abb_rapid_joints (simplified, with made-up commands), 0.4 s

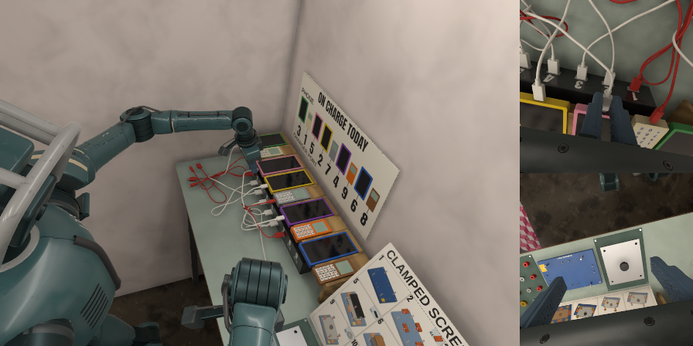R joints 125 53 -99 117 -63 97 -116, 361 -207 268, 0 0 -100, 0 100 0, 110. L joints 79 54 -74 72 77 -81 17, 587 401 100, 24 0 -97, -1 100 0, 11. Torso joints 379. Base. Camera 257 -405 866, 30 68 -67, 94 -33 9
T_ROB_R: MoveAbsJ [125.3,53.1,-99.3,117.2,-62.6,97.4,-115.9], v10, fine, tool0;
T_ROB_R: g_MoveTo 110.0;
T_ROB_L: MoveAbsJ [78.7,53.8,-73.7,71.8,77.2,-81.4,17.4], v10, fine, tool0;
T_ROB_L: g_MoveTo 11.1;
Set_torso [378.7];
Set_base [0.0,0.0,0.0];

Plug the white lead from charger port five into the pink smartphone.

T_ROB_R: MoveAbsJ [125.1,52.9,-99.4,116.8,-62.7,97.4,-116.1], v10, fine, tool0;
T_ROB_L: MoveAbsJ [79.0,51.5,-73.7,68.0,76.7,-80.7,15.9], v40, fine, tool0;
T_ROB_L: g_MoveTo 0.0;
Set_base [-0.1,0.0,0.0];
